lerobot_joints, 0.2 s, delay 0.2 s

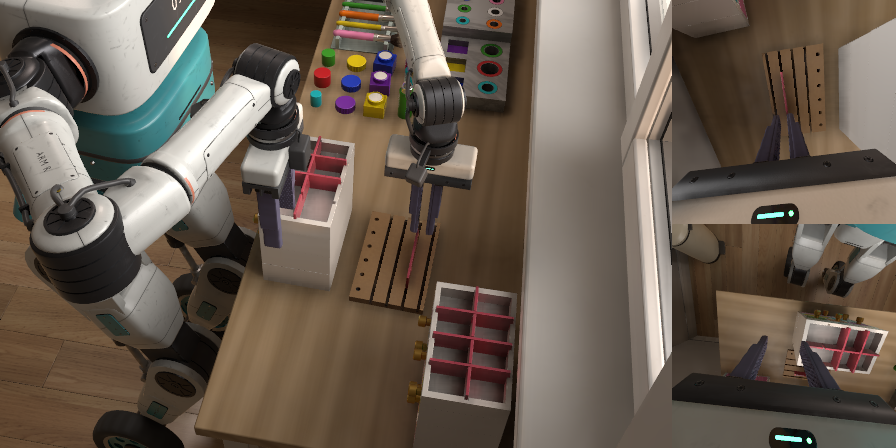R joints 105 48 -95 128 -78 89 -106, 341 -164 208, 0 1 -100, -9 100 1, 60. L joints 88 6 -103 68 -87 77 -24, 517 6 70, 0 0 -100, -100 -8 0, 13. Torso joints 345. Base. Camera 638 -865 1090, -19 62 -76, 95 30 0
{"right_j1.pos": 105.4, "right_j2.pos": 48.0, "right_j3.pos": -94.5, "right_j4.pos": 127.7, "right_j5.pos": -77.8, "right_j6.pos": 88.6, "right_j7.pos": -105.8, "right_grip.pos": 47, "left_j1.pos": 88.0, "left_j2.pos": 5.9, "left_j3.pos": -102.8, "left_j4.pos": 67.7, "left_j5.pos": -86.9, "left_j6.pos": 77.3, "left_j7.pos": -23.8, "left_grip.pos": 10, "t1.pos": 344.9, "forward.pos": 0.0, "left.pos": 0.0, "turn_left.pos": 0.0}

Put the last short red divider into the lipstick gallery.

{"right_j1.pos": 106.4, "right_j2.pos": 71.2, "right_j3.pos": -92.5, "right_j4.pos": 131.2, "right_j5.pos": -77.3, "right_j6.pos": 96.2, "right_j7.pos": -124.4, "right_grip.pos": 47, "left_j1.pos": 87.6, "left_j2.pos": 3.9, "left_j3.pos": -102.7, "left_j4.pos": 67.0, "left_j5.pos": -87.1, "left_j6.pos": 77.0, "left_j7.pos": -22.4, "left_grip.pos": 10, "t1.pos": 344.6, "forward.pos": -0.1, "left.pos": 0.0, "turn_left.pos": 0.0}
